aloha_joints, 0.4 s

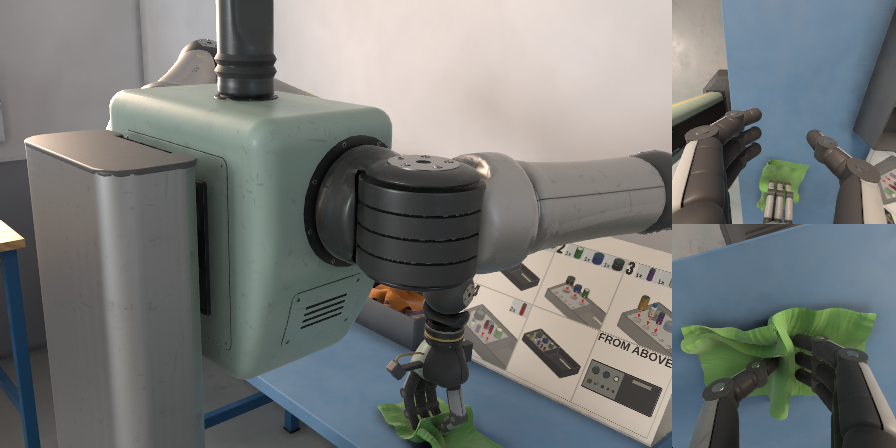R joints 90 15 -116 114 -65 -10 107, 383 -40 17, -1 1 -100, 19 98 1, 17, tips 0 -15 142, 23 19 145, 0 19 145, -23 19 145. L joints 111 49 -118 132 -72 2 -13, 394 225 137, -1 0 -100, 100 -4 -1, 52, tips 0 36 145, 23 -34 147, 0 -34 147, -23 -34 147. Torso joints 796. Base. Camera -395 -619 647, 66 69 -30, 73 -68 2
[1.931, 0.857, -2.062, 2.302, -1.258, 0.035, -0.221, 0.41, 0.000, 0.036, 0.145, 0.023, -0.034, 0.147, 0.000, -0.034, 0.147, -0.023, -0.034, 0.147, 1.566, 0.263, -2.021, 1.982, -1.141, -0.177, 1.867, 0.13, 0.000, -0.015, 0.142, 0.023, 0.019, 0.145, 0.000, 0.019, 0.145, -0.023, 0.019, 0.145, 0.796, 0.000, 0.000, 0.000]

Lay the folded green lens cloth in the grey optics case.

[1.931, 0.857, -2.062, 2.302, -1.258, 0.035, -0.221, 0.41, 0.000, 0.036, 0.145, 0.023, -0.034, 0.147, 0.000, -0.034, 0.147, -0.023, -0.033, 0.147, 1.567, 0.275, -2.023, 1.993, -1.142, -0.180, 1.865, 0.05, 0.000, -0.010, 0.141, 0.023, 0.014, 0.145, 0.000, 0.015, 0.145, -0.023, 0.014, 0.145, 0.796, 0.000, 0.000, 0.000]
